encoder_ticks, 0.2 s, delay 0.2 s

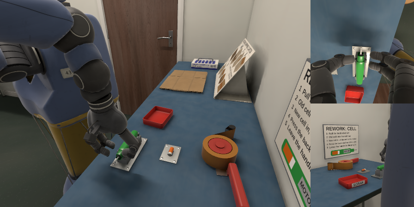R joints 127 37 -120 133 -60 18 -19, 552 -126 65, -3 10 -99, -93 -38 -1, 36, tips 0 -30 159, 15 28 160, -15 28 160. Torso joints 505. Camera 906 -317 444, -60 64 -48, 74 67 -5
3489,2471,682,3561,1361,2255,1833,36,0,-30,159,15,28,160,-15,28,160,505

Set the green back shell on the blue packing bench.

3429,2376,775,3576,1288,2219,1946,36,0,-31,160,15,28,160,-15,28,160,505
